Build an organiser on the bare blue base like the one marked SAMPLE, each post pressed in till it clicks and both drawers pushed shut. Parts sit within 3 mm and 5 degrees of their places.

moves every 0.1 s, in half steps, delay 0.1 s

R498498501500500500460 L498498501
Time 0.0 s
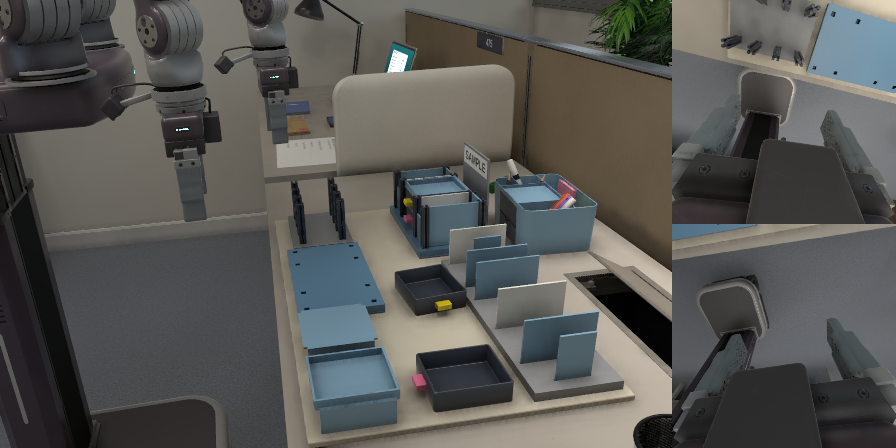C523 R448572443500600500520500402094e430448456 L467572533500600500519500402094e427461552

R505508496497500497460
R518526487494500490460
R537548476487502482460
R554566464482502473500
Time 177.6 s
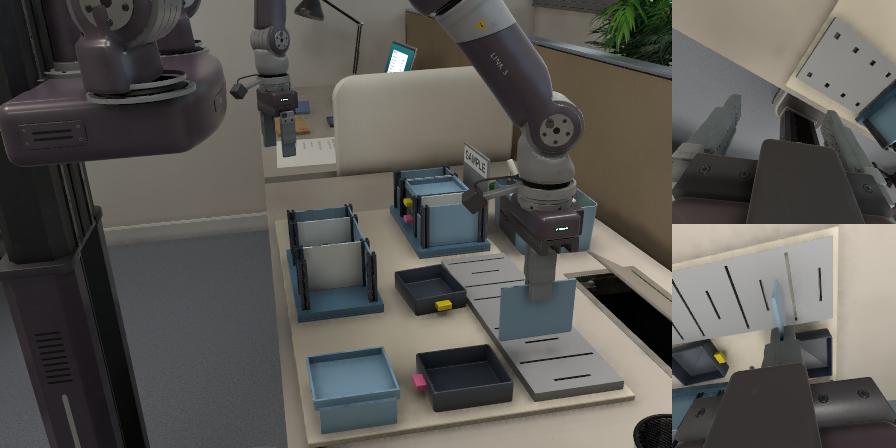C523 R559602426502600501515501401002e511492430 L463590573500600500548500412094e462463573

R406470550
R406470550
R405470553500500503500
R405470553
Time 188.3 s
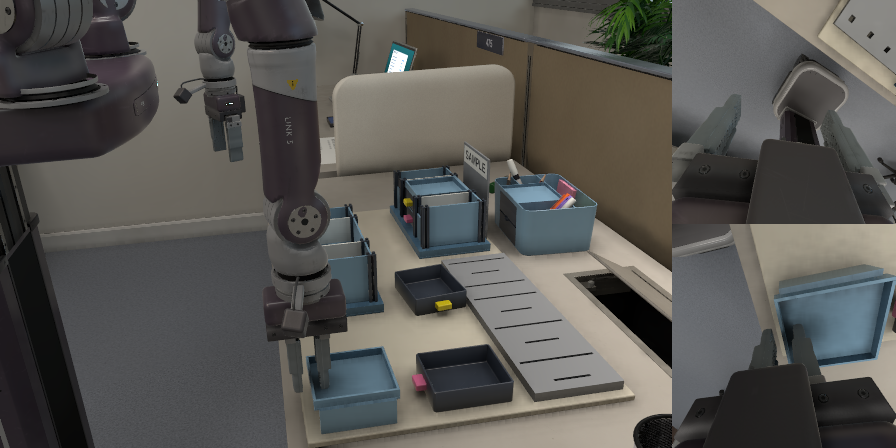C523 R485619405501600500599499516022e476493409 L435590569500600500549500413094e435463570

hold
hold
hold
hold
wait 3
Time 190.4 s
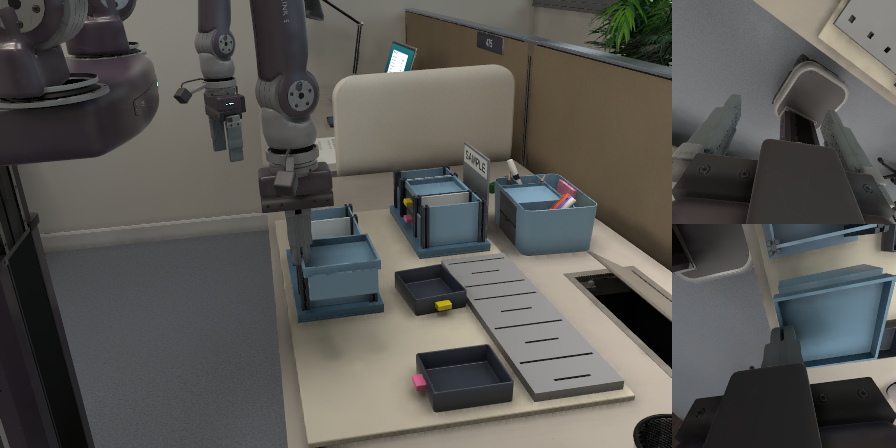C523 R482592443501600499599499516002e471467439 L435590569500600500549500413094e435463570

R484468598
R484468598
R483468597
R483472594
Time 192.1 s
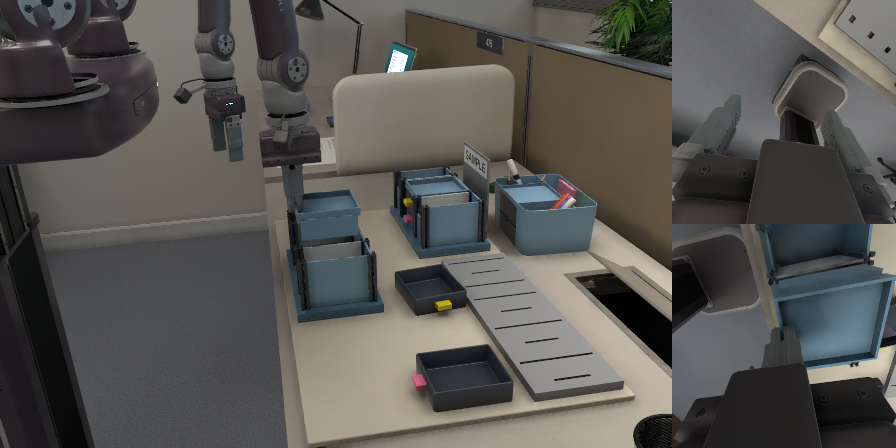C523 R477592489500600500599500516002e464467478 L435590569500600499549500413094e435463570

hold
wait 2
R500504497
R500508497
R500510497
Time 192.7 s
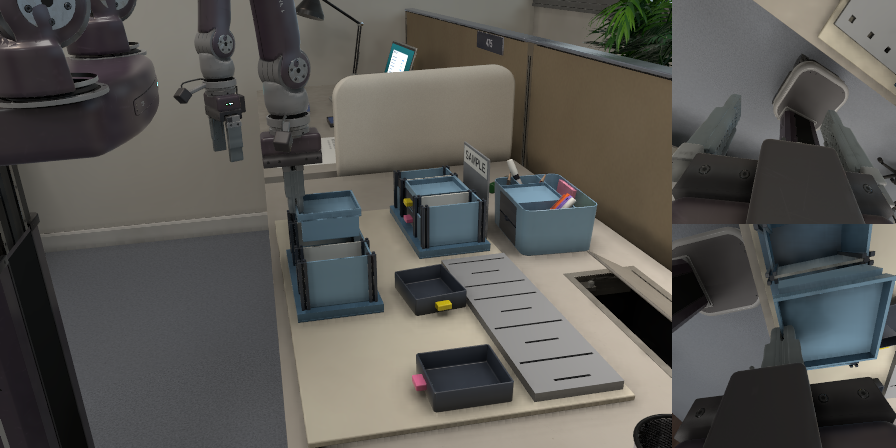C523 R477593489500600500599500516002e464468478 L435590569500600499549500413094e435463570

R499508498
R499508498
R497506497
R497504497
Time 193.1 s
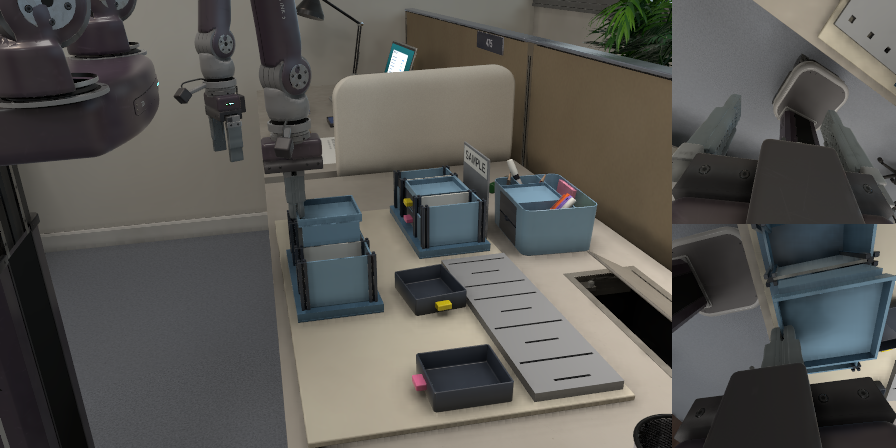C523 R478595489500600500599500516002e465470478 L435590569500600499549500413094e435463570

hold
hold
hold
R500512497
R499526498
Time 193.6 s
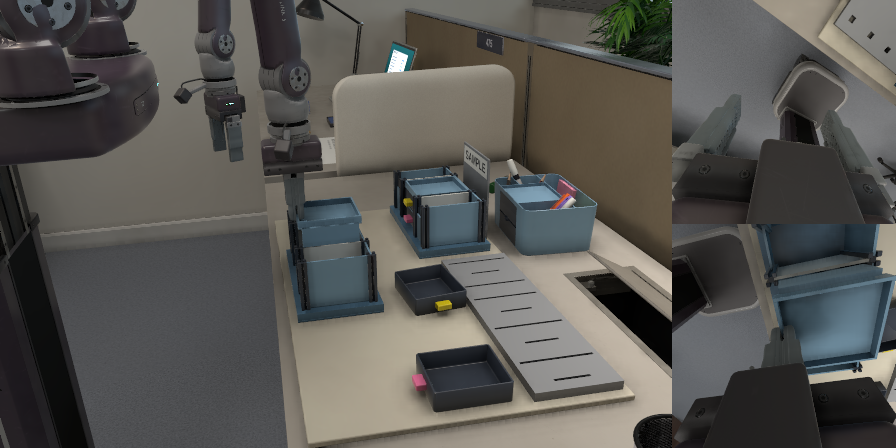C523 R477596489500600500599500516002e465470478 L435590569500600499549500413094e435463570

R499536498
R499538498
R499534498
R499524498
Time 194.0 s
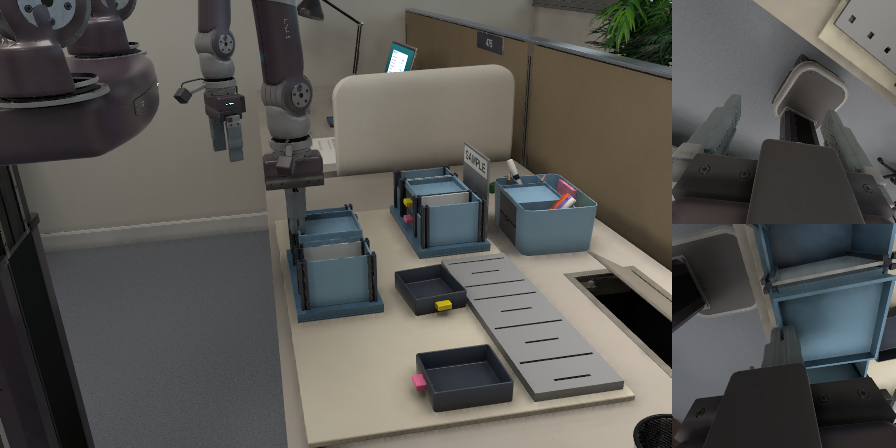C523 R477603489500600500599500516002e467477480 L435590569500600499549500413094e435463570

R497512497
hold
hold
hold
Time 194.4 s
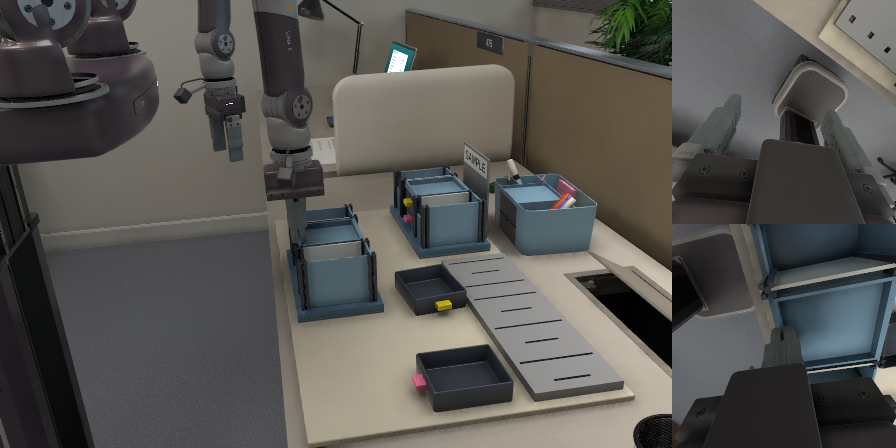C523 R477606489501600500599500516002e468480481 L435590569500600499549500413094e435463570

R499500498500500500518
hold
hold
hold
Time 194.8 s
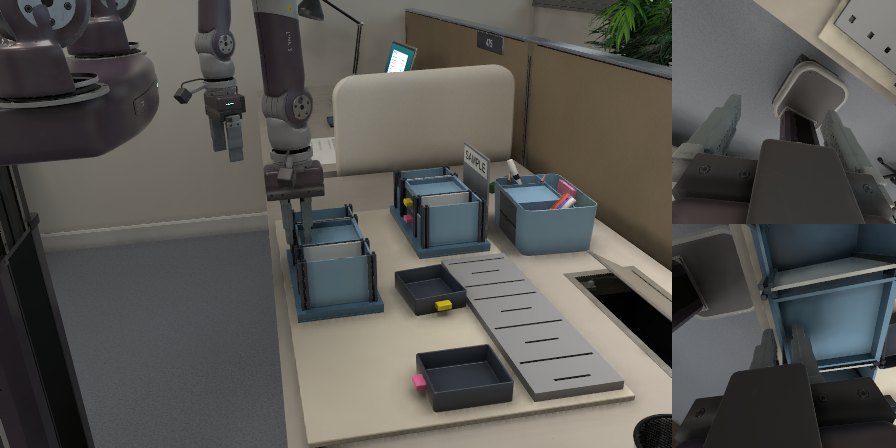C523 R478607489500600500599500516020e468481481 L435590569500600499549500413094e435463570

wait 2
R499476496
R504456489500500500503
R518452466
R534462439
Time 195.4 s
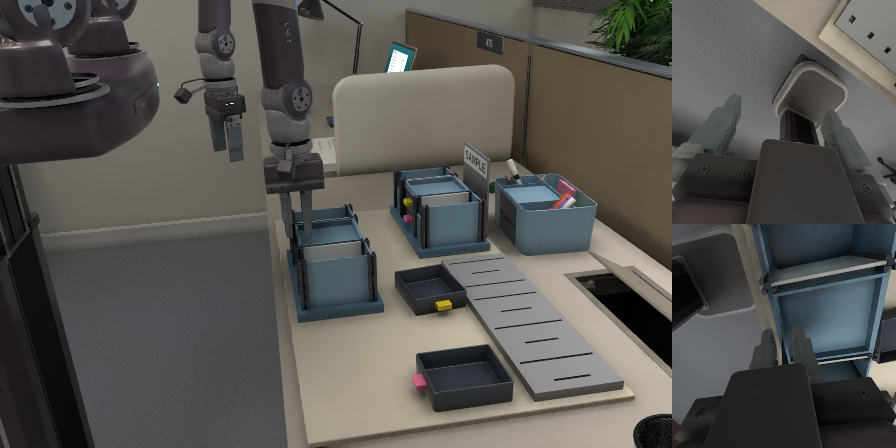C523 R478602488501600500599499516023e467476479 L435590569500600499549500413094e435463570

R546484418
R551504406
R554514403
R555514405
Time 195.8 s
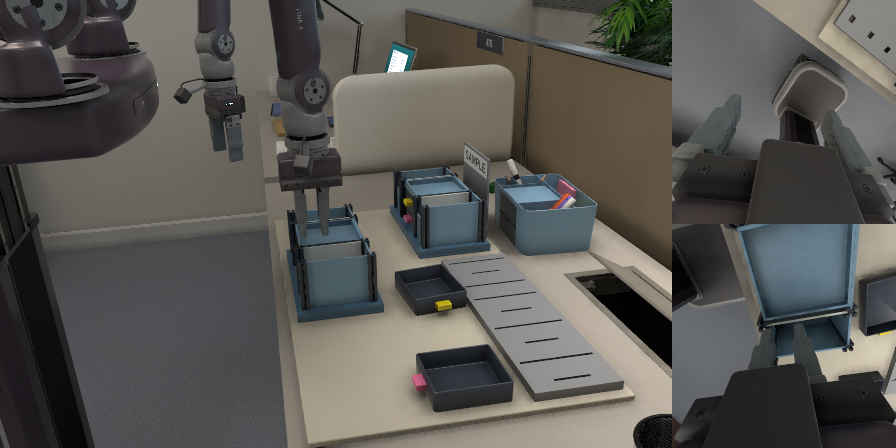C523 R487598473500600500599500516023e475472466 L435590569500600499549500413094e435463570

R555514405
R554514403
R554516403
R554516403
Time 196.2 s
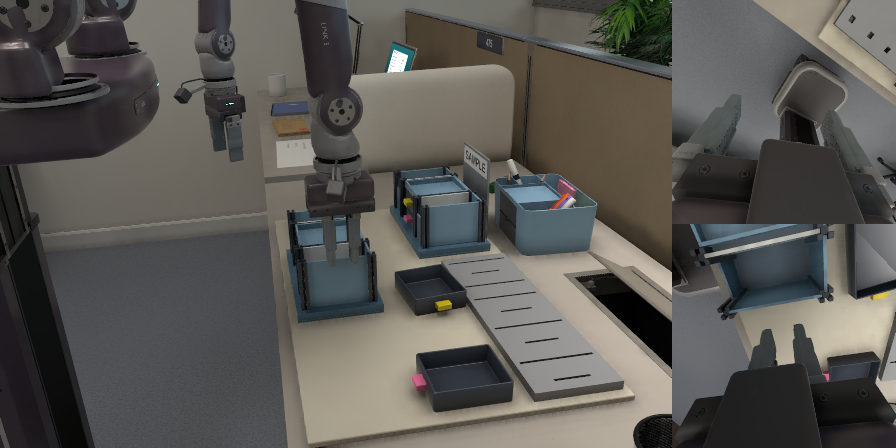C523 R498601453500600500599500516023e483476449 L435590569500600499549500413094e435463570

R555516402
R554516403
R554514403
R554516403
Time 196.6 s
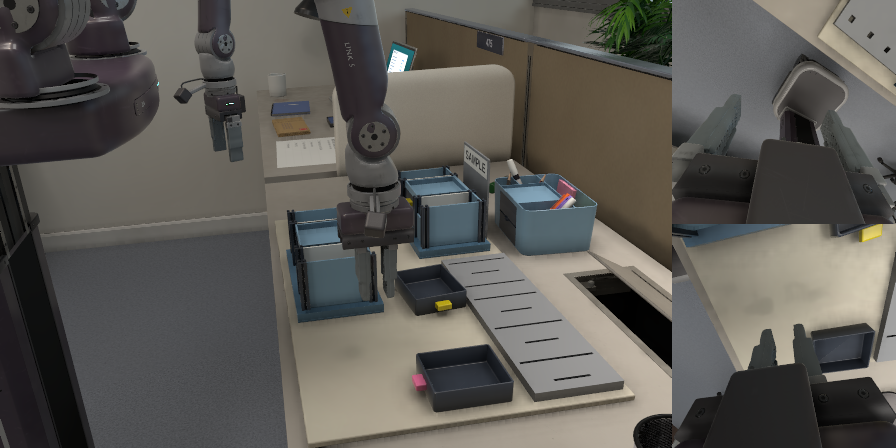C523 R510605432500600500599500516023e487482432 L435590569500600499549500413094e435463570

R549524410
R541534422
R528542450
R512546477
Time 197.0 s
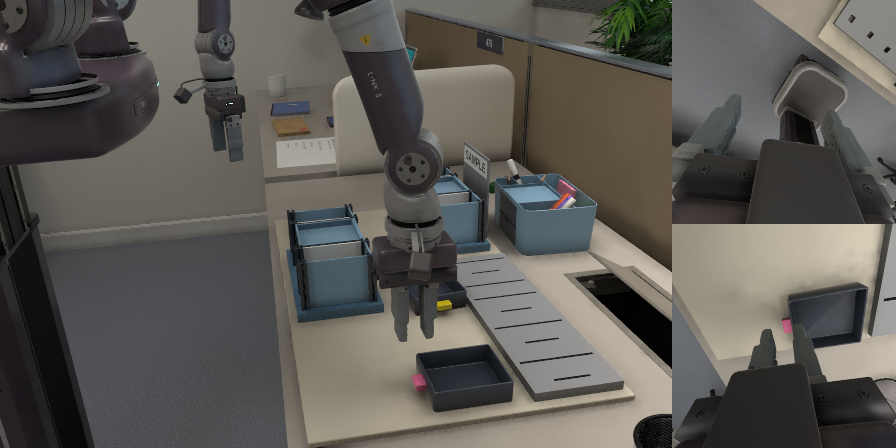C523 R520610414500600500599500516023e489491419 L435590569500600500549500413094e435463570

R502530493
hold
hold
hold
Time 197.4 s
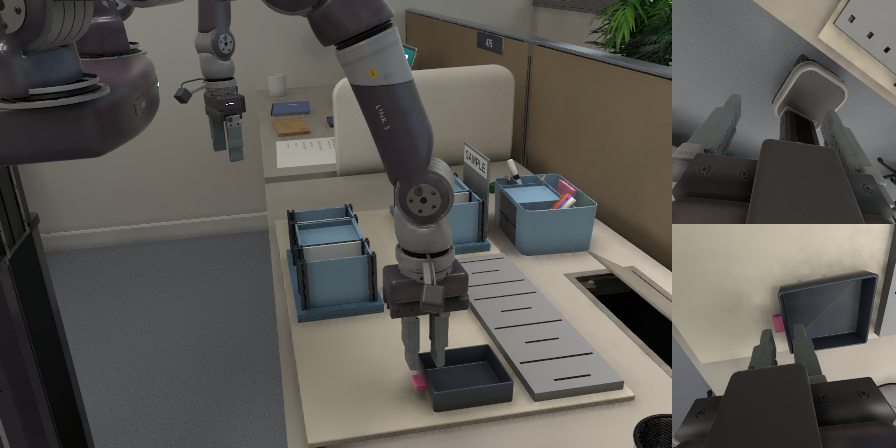C523 R522617411500600500599500516023e489498417 L435590569500600500549500413094e435463570

hold
hold
R500512500
R502524499500502500500
R502528499
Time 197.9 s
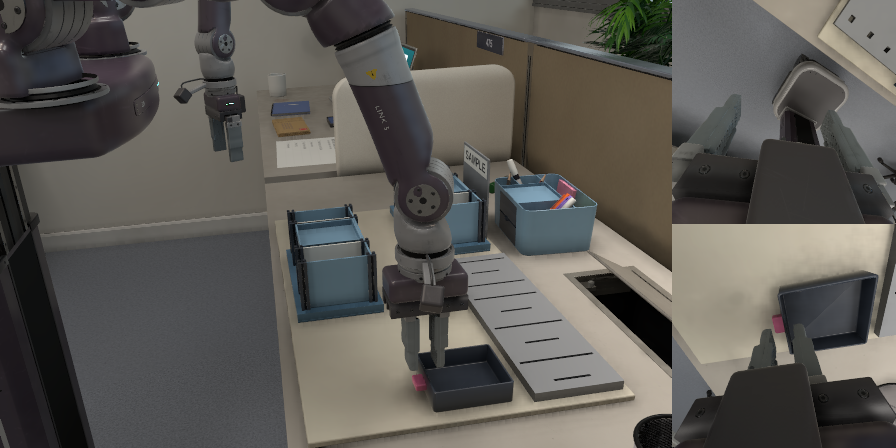C523 R522618411500600499599500516023e489499417 L435590569500600500549500413094e435463570

R500526500502502499500
R500516500
hold
R497498500
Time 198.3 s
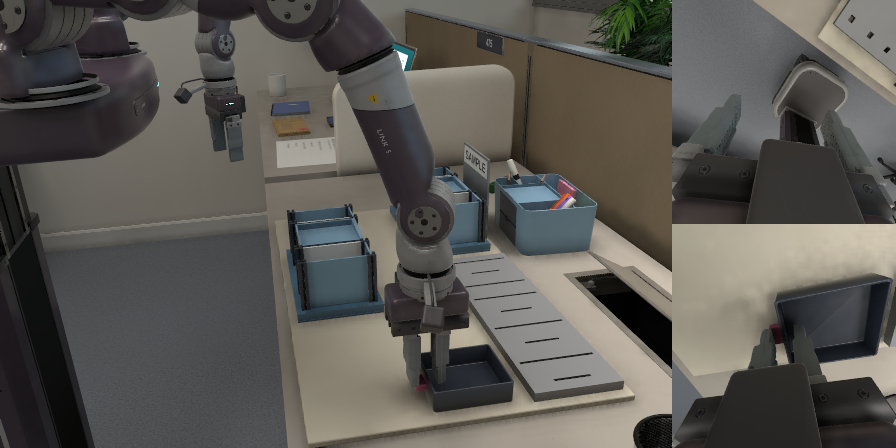C523 R522623411501600500599499514023e490504417 L435590569500600500549500413094e435463570

R497498500500500500477
hold
hold
hold
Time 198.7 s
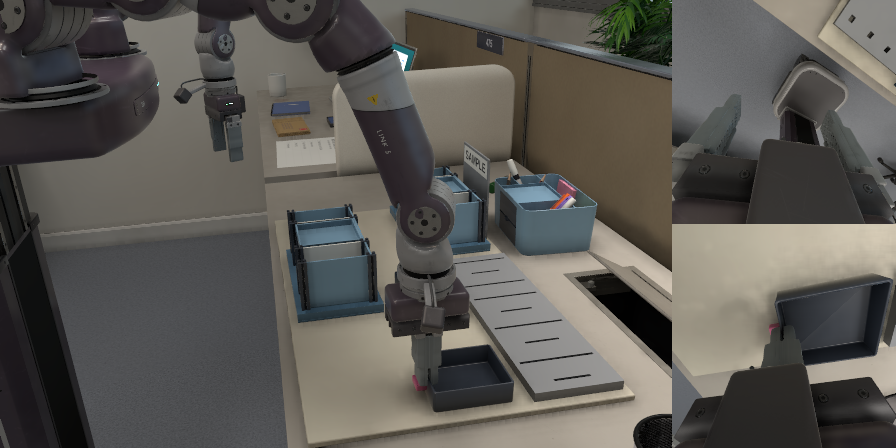C523 R522623411501600500599499514002e490504417 L435590569500600500549500413094e435463570

hold
hold
hold
R497498500
R497498503
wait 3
R499476498
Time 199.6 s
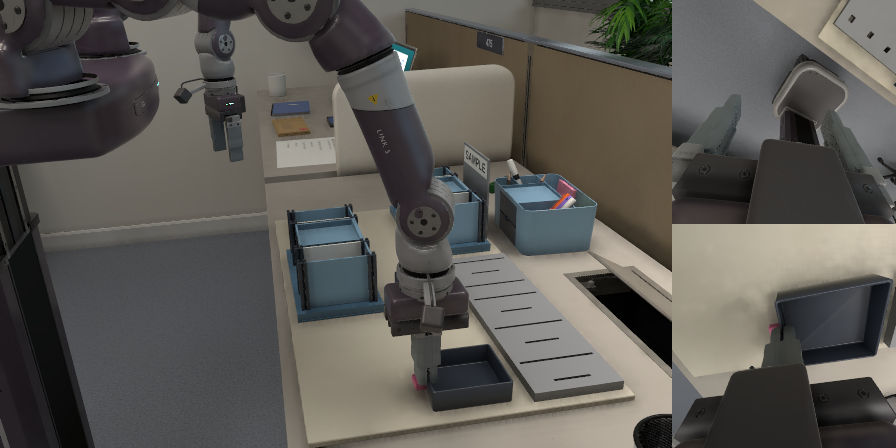C523 R522623411500600500599500514002e490504417 L435590569500600500549500413094e435463570

R497452500
R497426508
R491410521
R484418546
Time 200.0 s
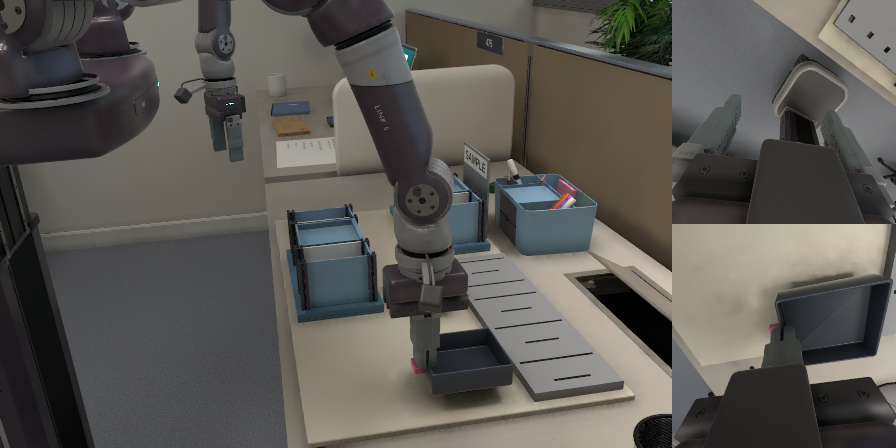C523 R522614412501600500599499514002e489495417 L435590569500600500549500413094e435463570

R474438570
R465458588
R459470593
R451474593
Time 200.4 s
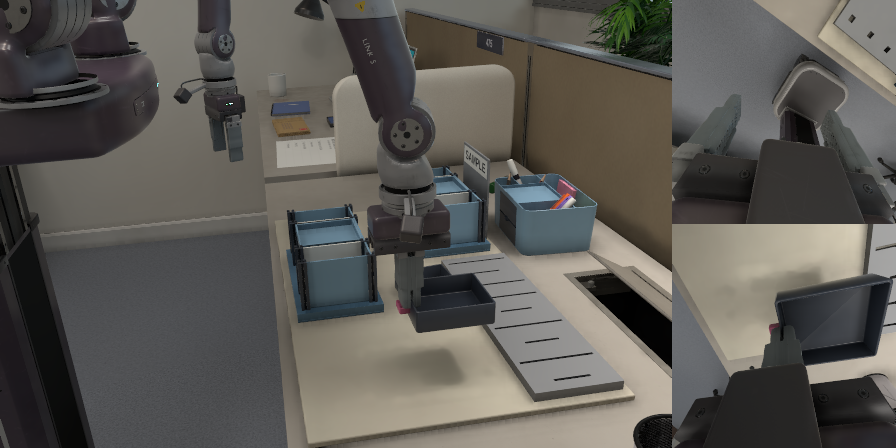C523 R517601425501600500599499514002e487480427 L435590569500600500549500413094e435463570

R443476587
R436478582
R429478580
R427480574501498502500
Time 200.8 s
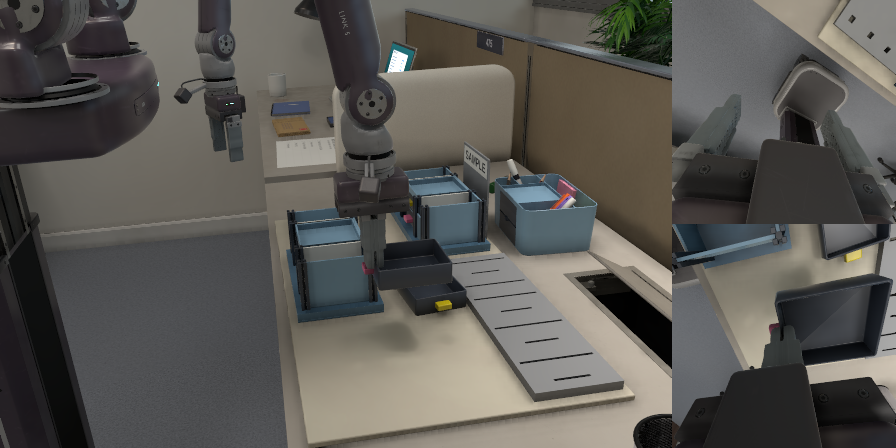C523 R506596444501600500599499514002e483472441 L435590569500600500549500413094e435463570

R423480569
R416482565
R415482560
R409482557
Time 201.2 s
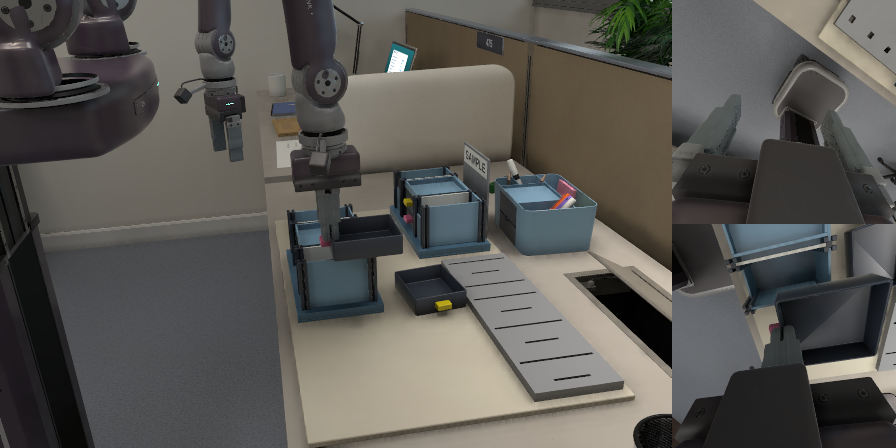C523 R490592459501600500599499515002e476466454 L435590569500600500549500413094e435463570

R411482556
R410482552
R410484552
R408486550
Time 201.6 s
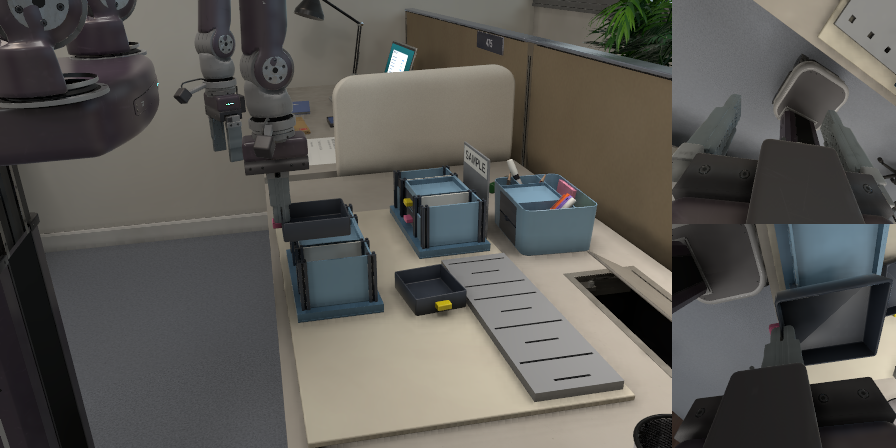C523 R471588471501600500599499515002e465462468 L435590569500600500549500413094e435463570

R410492546
R421514540
R435538532
R459556520
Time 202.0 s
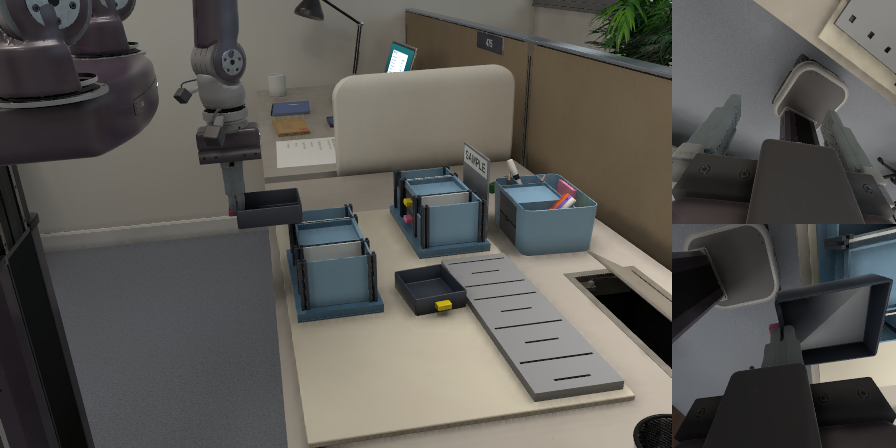C523 R453588482501600500599499515002e450461480 L435590569500600499549500413094e435463570

R478564508
R490568501
R496566498
R497564497
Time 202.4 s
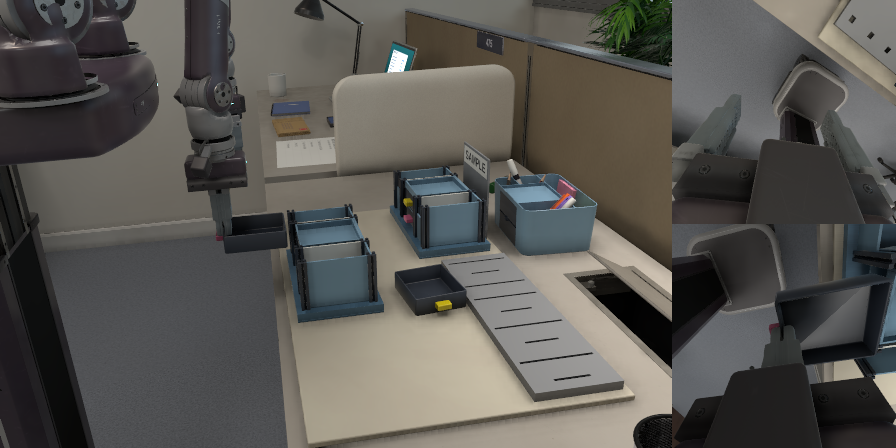C523 R447601485500600500599500515002e449475488 L435590569500600500549500413094e435463570

R499562498
R499556498
R499544498
R497524497
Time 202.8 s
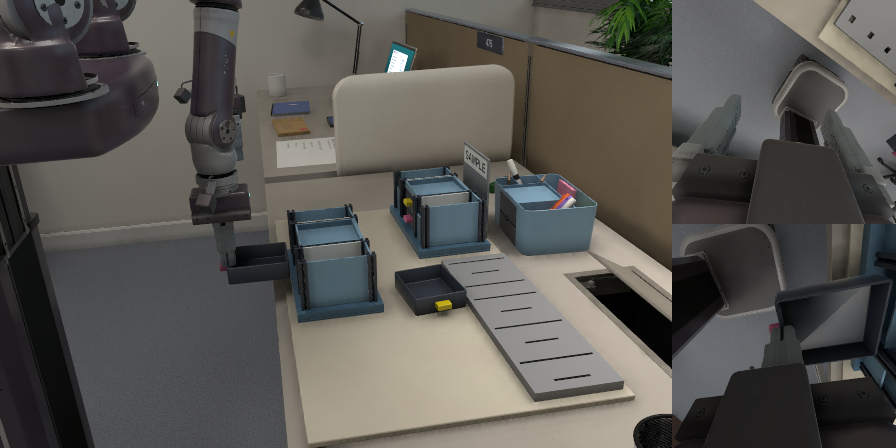C523 R447615485500600500599500515002e451489491 L435590569500600499549500413094e435463570

hold
hold
R499498498
R502500499
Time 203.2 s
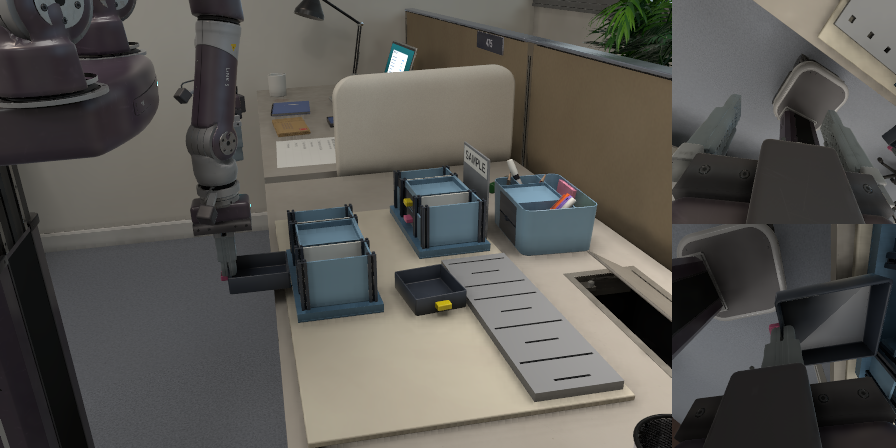C523 R447618485500600501599500515002e451492492 L435590569500600499549500413094e435463570

R509500498
R514500498
R516500500
R516502500
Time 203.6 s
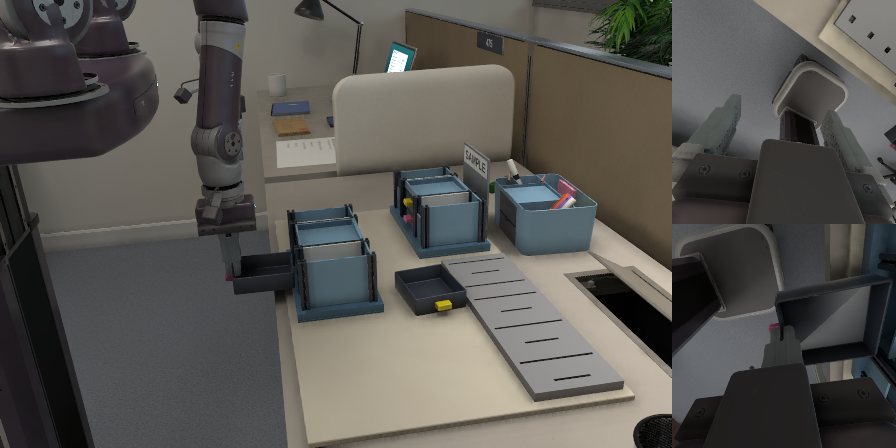C523 R449619485500600500599500515002e453492491 L435590569500600499549500413094e435463570

R516500500
R514498501500500497500
R515498503
R514498501
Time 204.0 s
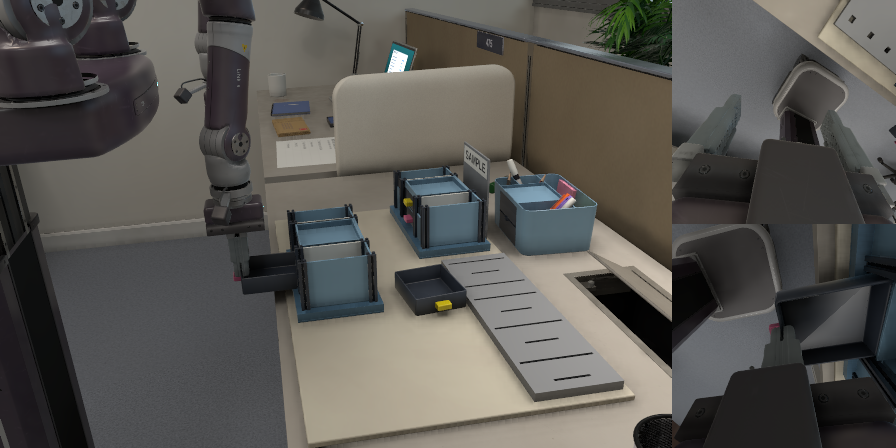C523 R452619485501600500599499515002e455492490 L435590569500600499549500413094e435463570

R508498501
hold
hold
hold
R513498500
